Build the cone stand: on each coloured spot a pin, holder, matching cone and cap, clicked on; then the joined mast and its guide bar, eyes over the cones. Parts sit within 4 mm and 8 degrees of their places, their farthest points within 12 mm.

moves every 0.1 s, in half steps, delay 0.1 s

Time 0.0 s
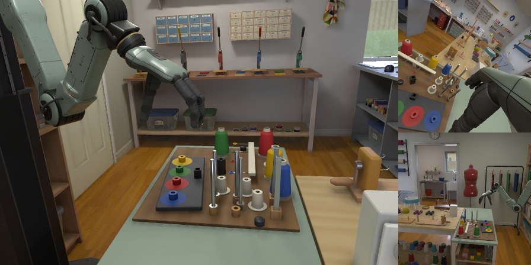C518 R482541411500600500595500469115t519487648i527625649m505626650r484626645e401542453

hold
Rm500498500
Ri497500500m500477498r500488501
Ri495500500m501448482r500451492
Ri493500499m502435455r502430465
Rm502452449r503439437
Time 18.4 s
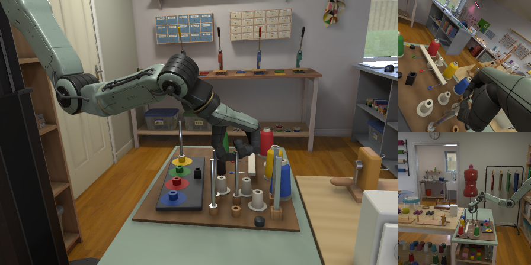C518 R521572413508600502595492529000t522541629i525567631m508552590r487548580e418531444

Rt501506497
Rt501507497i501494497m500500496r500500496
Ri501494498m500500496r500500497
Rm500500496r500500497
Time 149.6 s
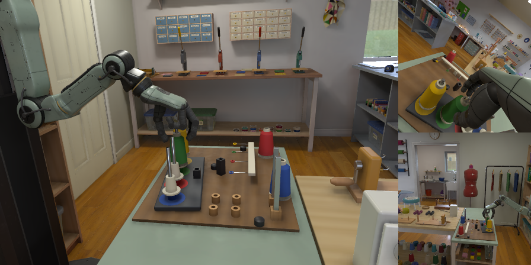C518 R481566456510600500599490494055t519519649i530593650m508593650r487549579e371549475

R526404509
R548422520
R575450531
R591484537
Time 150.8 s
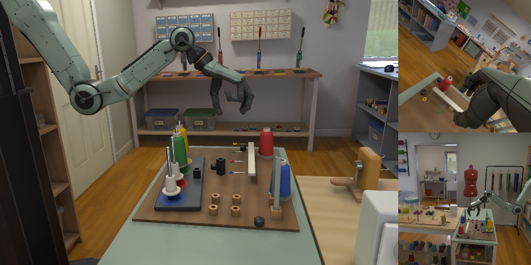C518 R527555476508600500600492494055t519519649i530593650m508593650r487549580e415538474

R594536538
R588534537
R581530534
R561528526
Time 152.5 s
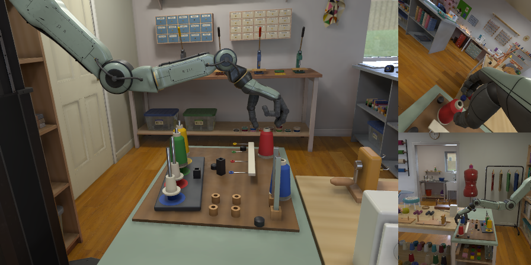C518 R557572489509600500599491494055t519519649i530593650m508593650r487549580e436525480

R498542501
R497536499
R499524498
R499512498
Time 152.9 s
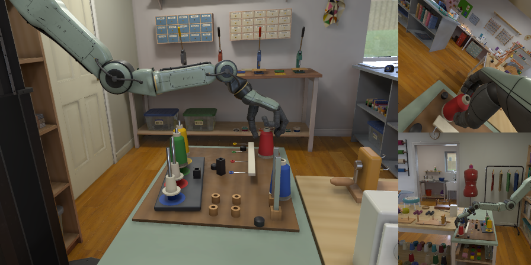C518 R557581489508600499599492494055t519519649i530593650m508593650r487549580e436525480

R500504500
hold
hold
hold
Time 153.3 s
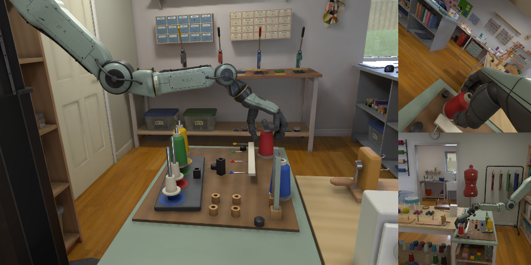C518 R557582489509600499599491494055t519519649i530593650m508593650r487549580e436525480

Rt500504500i500496500m500496500
Rt500506500i500494500m500495500
Ri500494500m500495500
Rt500505500i500494500m500495500
Rt500505500i500494500m500495500
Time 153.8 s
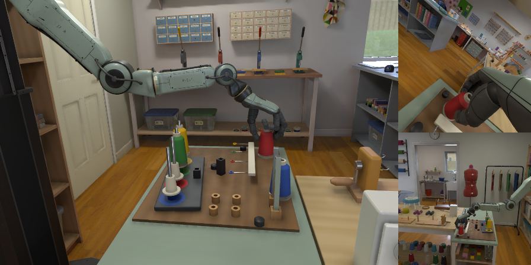C518 R557582489509600499599491494044t520524649i530587650m508588650r487549580e436525480

Rt500505500i500494500m500495500
Rt500500499i500499500m500495500
Rt500504499i500497499m500499499
Rt501509498i500495498m500498498r500500498
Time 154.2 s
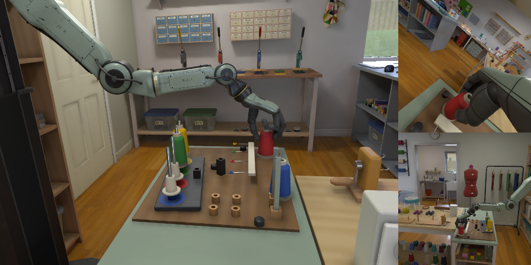C518 R557582489509600499599491494040t519525649i531584651m508583650r487549580e436525480

Rt501514497i500494498m500497498r500500496
Rt501514498i499494499m500495499
Rt501513498i499493499r500500496
Rr500500497
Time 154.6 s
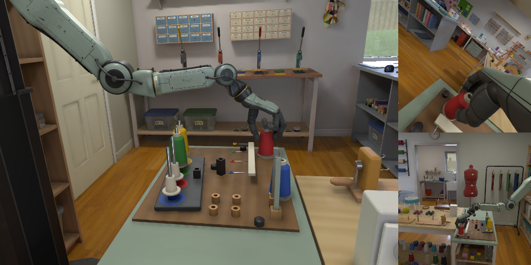C518 R557583489508600499599492494038t519527648i531583650m508584649r487549577e436525480

Rr500500497
Rr500500497
R500490500
R500474500r500501497
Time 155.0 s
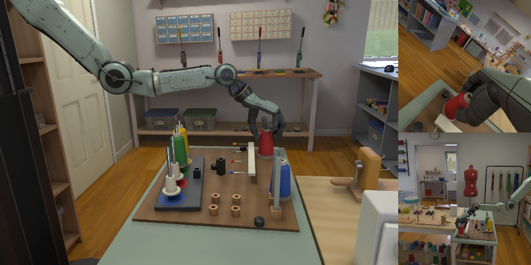C518 R557582489508600499599492494037t519527649i531583650m508584650r487549572e436525480

R500448500
R500420500m500495498r500501497
R495404496
R486398490r500501498
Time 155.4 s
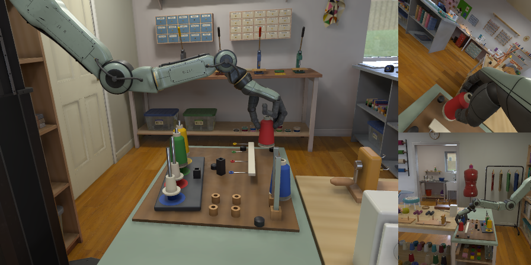C518 R556569489509600499599491494037t519527649i531583650m508583650r487550569e436525480

R469404480
R450414466
R432434454
R419456446
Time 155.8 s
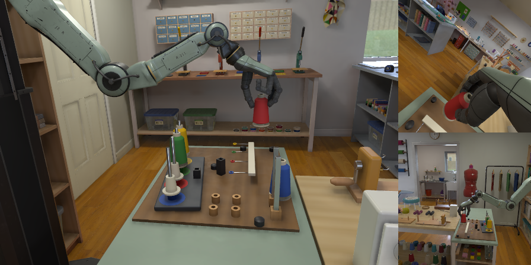C518 R548549483509600499599491494037t519527649i531583650m508583650r487551568e434527478

R413474444501500502500
R410484440
R410488440
R410490440
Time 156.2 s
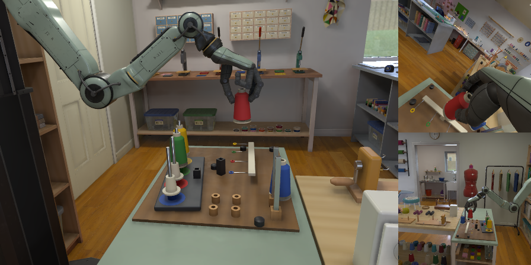C518 R530544470510600500599490494037t519527649i531583650m508583650r487551568e423534473

R410490440
R409490439
R409490439
R410490440
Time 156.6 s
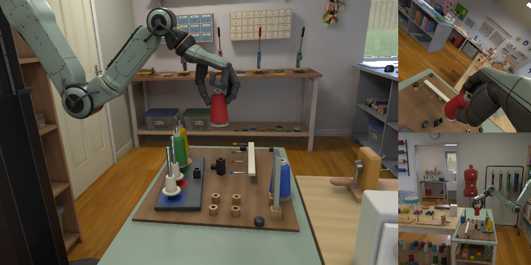C518 R511541457510600500599490494037t519527649i531583650m508583650r487551568e410540468

R410490440
R410490440
R414490442
R421490448
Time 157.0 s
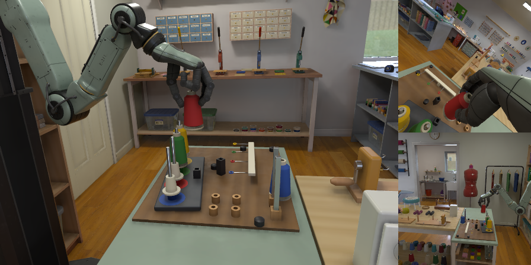C518 R491539444510600500599490494037t519527649i531583650m508583649r487551568e399544464

R437498458
R458510471
R477514484
R491512494
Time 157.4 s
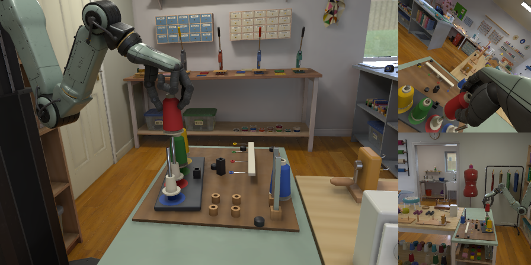C518 R480539435509600500599491494037t519527649i531583650m508583649r487551568e392546463

Rt502513498r500501500
R500502500
hold
hold
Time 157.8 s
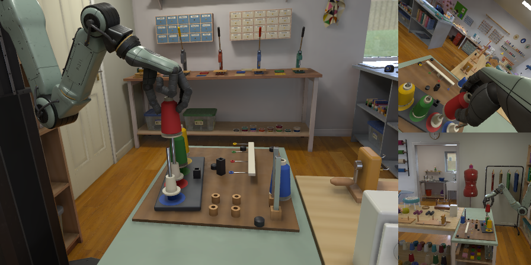C518 R479541435509600500599491494037t520527649i531583650m508583649r487552568e391546463

R500500500
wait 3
R498514501
R499530503
R499552503
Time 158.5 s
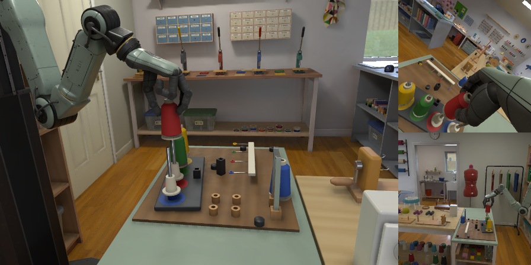C518 R479543435509600500599491494037t520527649i531583650m508583649r487552568e390546464

R498570501
R498578501
R498578501
R500568500
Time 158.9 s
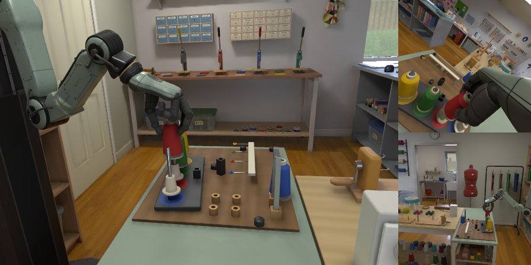C518 R479556435508600500599492494037t520527649i531583650m508583649r487552568e381548469

R500554500
R501540502
R501530502
R501520502
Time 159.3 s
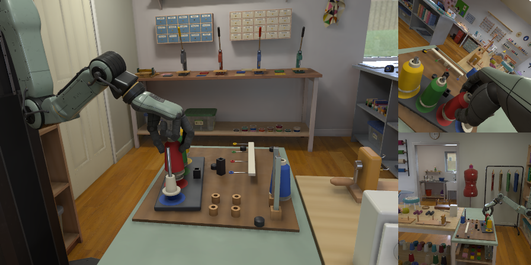C518 R479569435509600500599491494037t520527649i531583650m508583649r487552568e376549472

R500512500
R500504500
hold
hold
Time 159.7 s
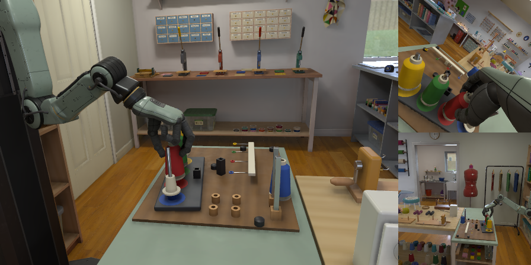C518 R479572436509600500599491494037t520527649i531583650m508583649r487552568e375549473

R500500500t501506499i499496499m500498500
Rt499500500i500499500m500499500
Rt500499500i500501500m500501500
Ri500501500
Rt501500500i500501500m500501500
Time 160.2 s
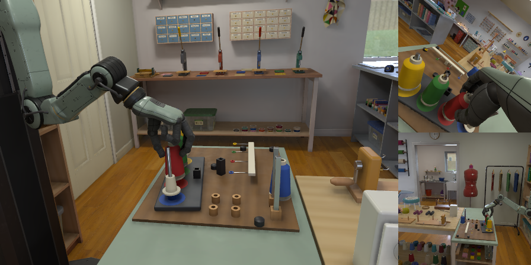C518 R479572436509600500599491494040t520525649i531584650m508584650r487552568e375549473

Rt500499500i500501500m500502500
Rt500495500i500506500m500506500r500500501
Rt500492500i500509500m500508500r500498505
Rt500495500i500507500r500499506
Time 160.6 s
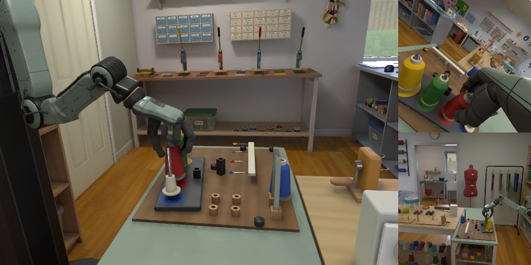C518 R479572436509600500599491494047t520523649i531588650m508588650r487552568e375549473

Rr500499506
Rr500499506
Rr500498505
R500492500r500499504
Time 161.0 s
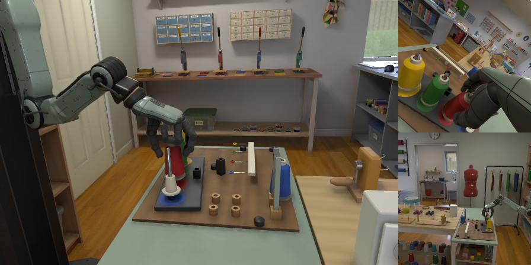C518 R479572436509600500599491494055t520519649i531593650m508593650r487549576e375549473

R500476500
R503454501
R509430499500498500500r500500501
R524422493500496500500
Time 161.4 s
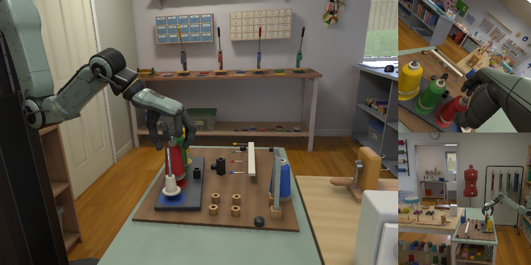C518 R480565436509600499599491494055t520519649i531593650m508593650r487549579e376549472

R550426488501494502500
R574448483501490502500i500499500
R591478477500486500500
R595504476500486500500
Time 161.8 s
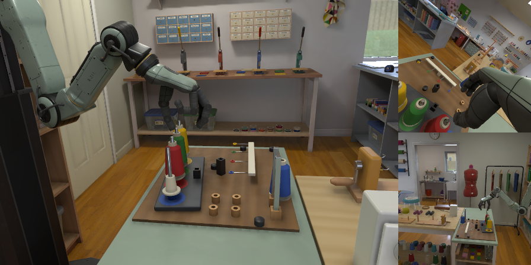C518 R492551433509600500600491500055t520519649i531593650m508593650r487549580e392546463

R596518478500486500500
R595524479499486498500
R596526478501488497500
R596528478501488497500
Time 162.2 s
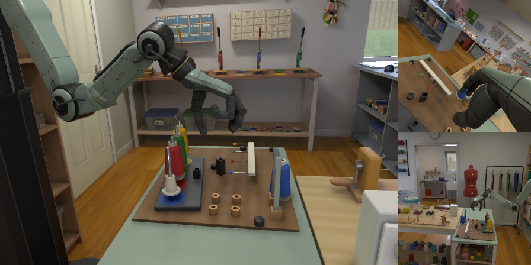C518 R513555428507600501599493511055t520519649i531593650m508593650r487549580e409539455

R593528477498488497500
R587526479498488497500
R580524482501488497500
R574522481501490497500
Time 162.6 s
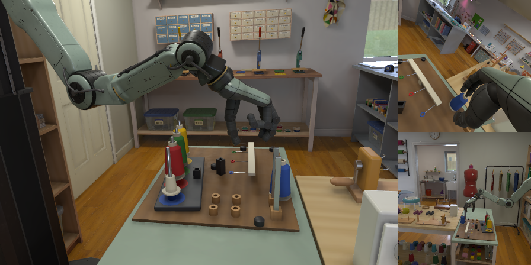C518 R533561424507600502598492521055t520519649i531593650m508593650r487549580e424529449

R568520482498492497500
R562520484498492497500
R546522490499494498500
R529524492
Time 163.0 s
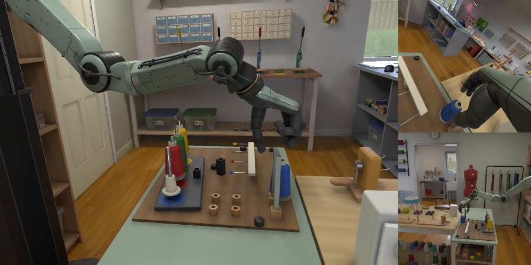C518 R548565421507600503596492528055t520519649i531593650m508593650r487549580e437517444

R512522497
R504514499501500497500
R500508500
R499504498499500498500
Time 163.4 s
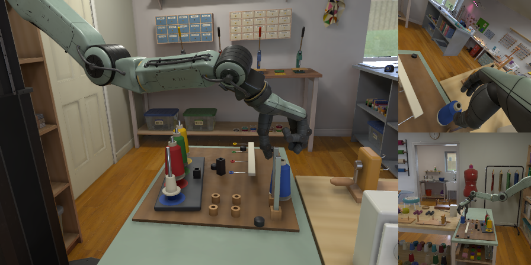C518 R551568421508600503596491528055t520519649i531593650m508593650r487549580e441513442

hold
hold
hold
R500514500
R500528500
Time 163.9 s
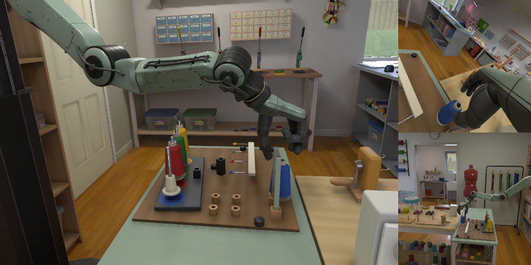C518 R551569421509600503595491528055t520519649i531593650m508593650r487549580e440513442

R498538501
R500544500
R500542500
R500534500
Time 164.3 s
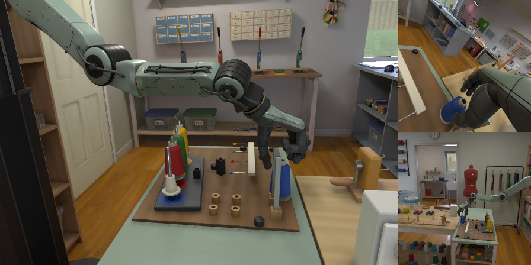C518 R551577421508600503596491528055t520519649i531593650m508593650r487549580e441512442

R498524501
R500512500
R500504500
hold
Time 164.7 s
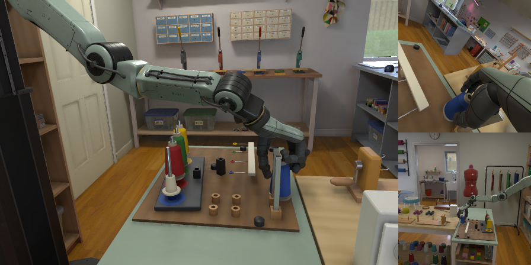C518 R551582421508600503595491528055t520519649i531593650m508593650r487549580e442511442

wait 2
Rt500504500i500495500m500496500
Rt500506500i500494500m500495500
Ri500494500m500495500
Rt500505499i500493499m500495500
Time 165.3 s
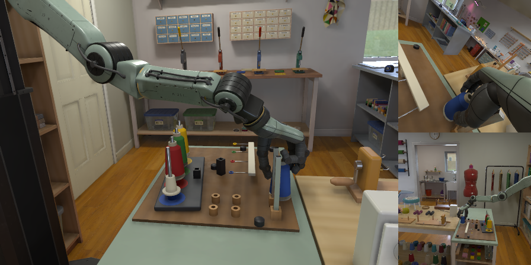C518 R550582421509600503595491528049t520522649i531589650m508590650r487549580e442511442

Rt500505499i500493499m500495500
Rt499505500i500494500m500495500
Rt499499500i499500500m500495500
Rt500501500i499499500m500499500
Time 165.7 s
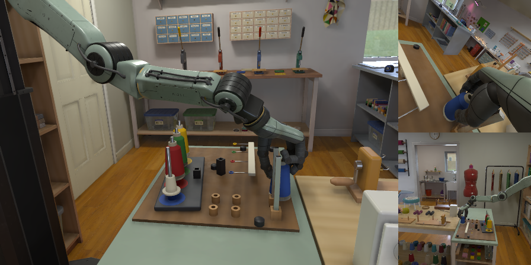C518 R551582421509600503595491528039t520526649i531583650m508585650r487549580e442511442

Rt501506499i499498499m500498499r500500498
Rt501512498i500495499m500497499r500500496
Rt501509498i500496499m500497499
Rt501509499i500495499m500496499r500500496
